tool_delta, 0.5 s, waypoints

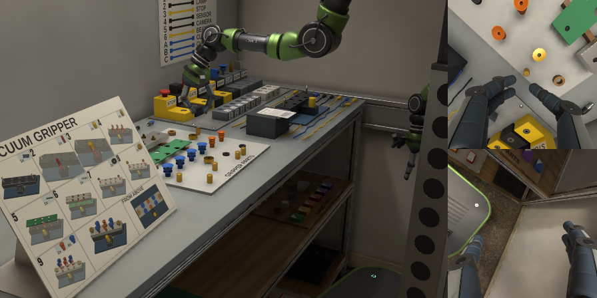R 667 719 1811, -14 87 48, -4 -49 87, 126, tips 0 -75 146, 12 74 147, -12 74 147. L -79 482 1662, 6 100 1, -98 6 -21, 21, tips 0 19 145, 12 -18 147, -12 -18 146. Base. Camera 1440, 0 35 94, 100 -1 0

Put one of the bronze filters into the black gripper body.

R500500500t500500500i500500500m500500500 L504512562499500500499t500500501i500500500m500500500 B500500500
